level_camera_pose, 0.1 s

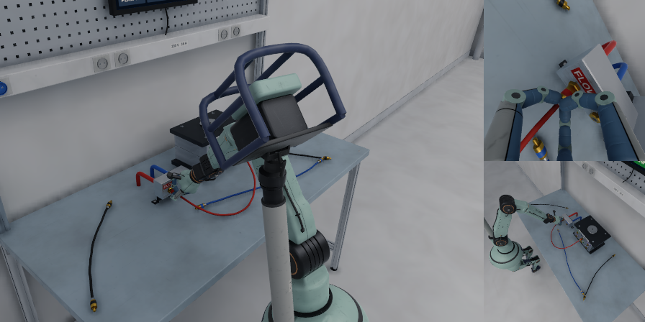R -226 937 1336, -60 73 33, 28 -20 94, 3, tips 0 -14 132, 1 1 125, -12 8 132. Base. Camera 1009, 2 51 86, 100 -4 0
R444734584440573533528480594003t500500500i500500500m500500500 B500500500

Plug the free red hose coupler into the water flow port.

R442735585440572534529480594000t500507498i507504506m508494498
